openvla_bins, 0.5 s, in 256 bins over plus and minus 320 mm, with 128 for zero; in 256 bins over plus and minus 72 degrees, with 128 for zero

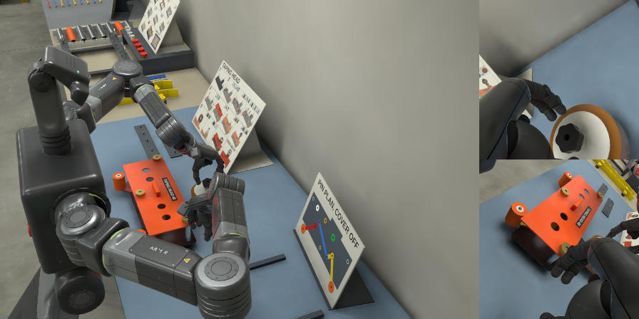R -100 185 1293, -1 83 56, -53 -48 70, 44, tips 15 17 124, 24 76 125, 6 76 125, -10 40 66, -22 39 59. L -100 56 1560, -1 83 56, -83 31 -47, 53, tips 16 -13 124, 24 -81 125, 7 -81 125, -10 -41 66, -21 -39 59. Base. Camera 1063, 1 -83 -56

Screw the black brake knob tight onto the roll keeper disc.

128 128 128 128 128 128 117 128 128 128 128 128 128 128 128 128 128 128 128 128 128 128 128 132 131 128 128 128 142 128 128 128 128 128 128 128 128 128 128 128 128 128 128 128 128 128 128
